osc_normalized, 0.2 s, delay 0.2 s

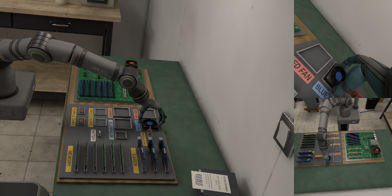R 661 -193 40, 0 -2 -100, 100 2 0, 68, tips 13 -1 105, 20 80 106, 6 80 105. Base. Camera 410 -1322 798, 17 85 -49, 98 -12 13

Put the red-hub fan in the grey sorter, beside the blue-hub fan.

[-0.024, 0.270, 0.039, 0.006, -0.001, 0.000, -0.73, 0.001, -0.007, 0.000, 0.000, 0.000, 0.000, 0.000, 0.000, 0.000, 0.000, 0.000, 0.000]
